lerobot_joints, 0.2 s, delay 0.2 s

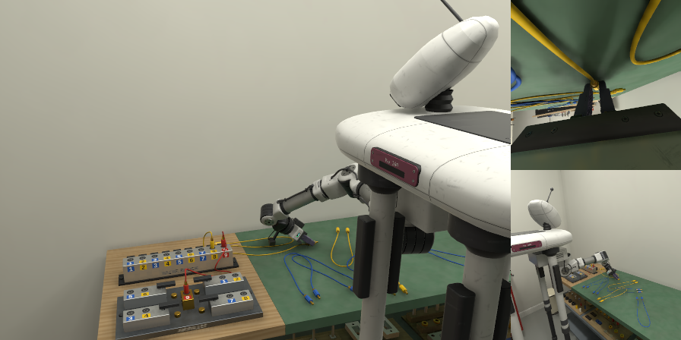R joints 13 95 -126 70 75 -96 -39, 845 -2 17, 10 -76 -64, 99 13 0, 13. Torso joints 667. Base. Camera -588 589 774, 93 -24 -29, -26 -96 -2
{"j1.pos": 12.9, "j2.pos": 95.0, "j3.pos": -126.0, "j4.pos": 70.4, "j5.pos": 74.6, "j6.pos": -96.5, "j7.pos": -38.6, "grip.pos": 12, "t1.pos": 666.7, "forward.pos": 0.0, "left.pos": 0.0, "turn_left.pos": 0.0}

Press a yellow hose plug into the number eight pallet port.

{"j1.pos": 13.3, "j2.pos": 95.8, "j3.pos": -125.5, "j4.pos": 71.2, "j5.pos": 74.8, "j6.pos": -97.0, "j7.pos": -38.8, "grip.pos": 0, "t1.pos": 666.8, "forward.pos": 0.0, "left.pos": -0.3, "turn_left.pos": 0.0}
